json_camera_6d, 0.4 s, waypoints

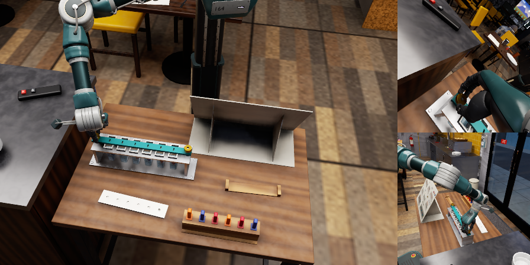R -370 11 1266, -4 66 75, -20 -74 64, 19, tips 14 29 124, 24 63 125, 6 63 125, -9 41 57, -21 41 52. Base. Camera 1099, 4 -66 -75
{"arm": {"position": [-0.370, 0.011, 1.266], "rotation": [-0.979, 0.125, -0.160, -0.199, -0.745, 0.637], "gripper": 0.019, "thumb": [0.014, 0.029, 0.124], "index": [0.024, 0.063, 0.125], "middle": [0.006, 0.063, 0.125], "ring": [-0.009, 0.041, 0.057], "little": [-0.021, 0.041, 0.052]}, "base": [0.000, 0.000, 0.000]}

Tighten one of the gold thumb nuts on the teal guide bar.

{"arm": {"position": [-0.371, 0.011, 1.266], "rotation": [-0.739, -0.527, 0.420, 0.673, -0.540, 0.506], "gripper": 0.004, "thumb": [0.019, 0.049, 0.117], "index": [0.022, 0.054, 0.122], "middle": [0.005, 0.053, 0.121], "ring": [-0.010, 0.041, 0.057], "little": [-0.021, 0.041, 0.051]}, "base": [0.000, 0.000, 0.001]}
